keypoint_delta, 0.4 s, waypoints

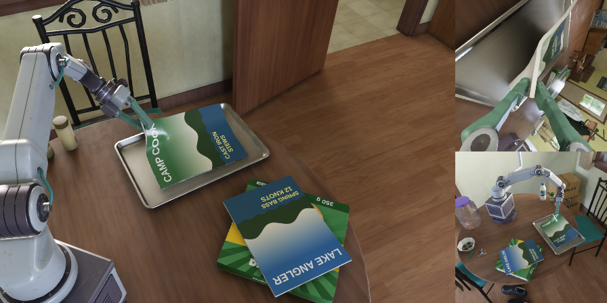R -224 751 769, 70 69 -20, 66 -73 -19, 6. Camera 862, 0 75 67, 100 0 0

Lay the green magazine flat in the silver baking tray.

R486551506502497499495506501
